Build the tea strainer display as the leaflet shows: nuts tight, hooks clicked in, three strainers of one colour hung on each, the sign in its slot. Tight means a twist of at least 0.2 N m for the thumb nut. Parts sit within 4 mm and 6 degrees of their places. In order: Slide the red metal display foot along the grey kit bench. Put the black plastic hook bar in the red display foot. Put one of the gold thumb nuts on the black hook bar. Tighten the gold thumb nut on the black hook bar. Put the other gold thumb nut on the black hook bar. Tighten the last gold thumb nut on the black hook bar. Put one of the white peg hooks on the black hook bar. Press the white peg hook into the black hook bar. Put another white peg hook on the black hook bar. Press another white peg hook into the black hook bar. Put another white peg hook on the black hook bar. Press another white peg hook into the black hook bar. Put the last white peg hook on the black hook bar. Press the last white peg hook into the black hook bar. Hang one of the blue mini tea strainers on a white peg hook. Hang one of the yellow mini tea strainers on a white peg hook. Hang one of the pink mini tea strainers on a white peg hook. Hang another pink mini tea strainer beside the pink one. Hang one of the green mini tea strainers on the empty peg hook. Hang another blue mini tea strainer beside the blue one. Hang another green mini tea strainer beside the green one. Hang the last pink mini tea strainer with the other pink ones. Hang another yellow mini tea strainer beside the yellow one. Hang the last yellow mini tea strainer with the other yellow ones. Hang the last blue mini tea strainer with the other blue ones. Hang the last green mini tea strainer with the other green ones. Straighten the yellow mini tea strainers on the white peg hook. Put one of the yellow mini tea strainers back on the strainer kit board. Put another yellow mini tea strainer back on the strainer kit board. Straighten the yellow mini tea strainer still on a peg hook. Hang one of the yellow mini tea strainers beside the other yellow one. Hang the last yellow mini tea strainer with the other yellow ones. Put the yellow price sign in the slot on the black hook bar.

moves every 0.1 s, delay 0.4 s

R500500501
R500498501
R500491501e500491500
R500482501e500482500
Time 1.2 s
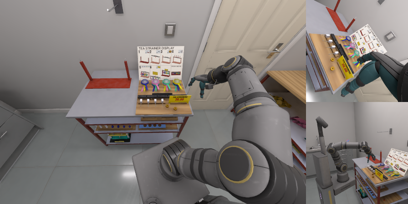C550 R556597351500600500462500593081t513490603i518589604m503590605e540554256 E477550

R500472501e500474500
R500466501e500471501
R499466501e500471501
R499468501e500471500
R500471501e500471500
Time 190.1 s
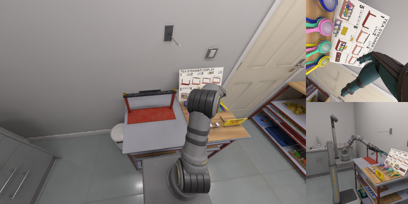C547 R623624390585548522470509595081t513490603i518589604m504590605e542562305 E492547

R500513494495486496500
R498521490492478496500
R492531485489470496500
R483539477487464499500e526500491
R472547466485458503500e529500489
R460550453483454508500e531499485
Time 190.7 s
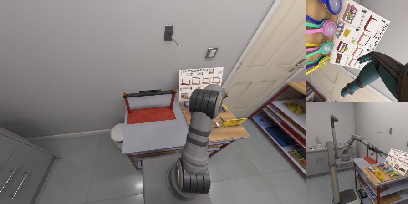C547 R623626389584546528463512592081t513490603i518589604m504590605e544562305 E492547

R451550440482452512500e530499484
R444546429481452517500e529499482
R443538422482455520500e526500482
R445528420482460521500e523500483
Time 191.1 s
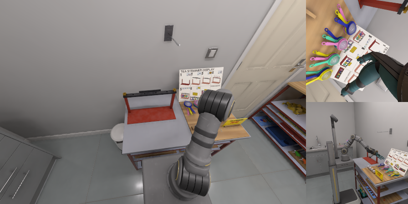C547 R617638382569550551432524569081t513490603i518589604m504590605e551562303 E492547

R452518425484466520500e519500485
R462510436486472518500e515500488
R473505452490480514500e511501491
R484502471493488509500
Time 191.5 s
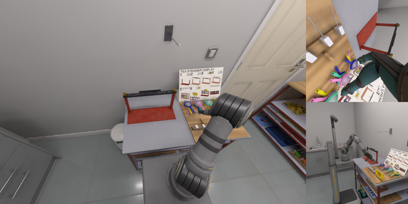C547 R599653362529570565404520522081t513490603i518589604m504590605e560561297 E492547

hold
hold
hold
R500500500
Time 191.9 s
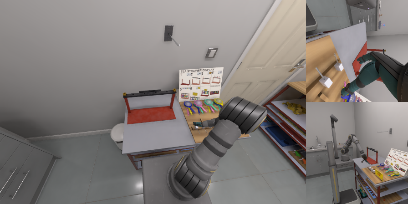C547 R585655341498581559400503492081t513490603i518589604m504590605e564559293 E492547

hold
R500501500t500507501i500497501m500497500
R500508500t500513501i500492501m500491500
R500516501t500516501i500489501m500488500
R500521501t499513500i500488500m500488500
R500522501t499513500i500489500m500488500
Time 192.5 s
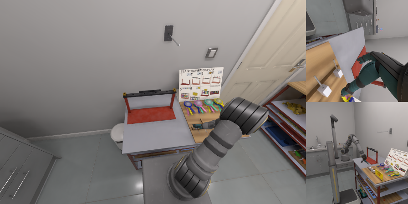C547 R584657339493582557401500488081t513490603i518589604m504590605e565561292 E492547

R500515500t500512500i500489500m500488500
R500509500t500508500i500488500m500488500
Rt500502500i500497500m500496500
Rt501511498i500495499m500498499
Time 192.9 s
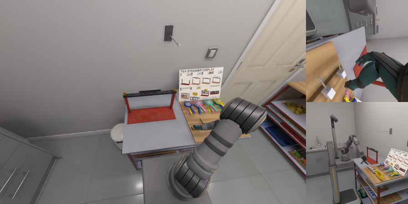C547 R584661340493582557401500488058t513506604i518576605m504577605e567563294 E492547

Rt500501500i500497500m500498500
Rt501507499i500493499m500496499
Rt502520494i500483496m500490498
Rt500499500i500499500m500500501
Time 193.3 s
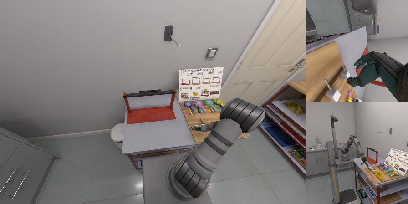C547 R584665339493582557401500488039t513515604i518566606m504566605e569565295 E492547

Rt499493501i500504501m500500501
hold
hold
hold
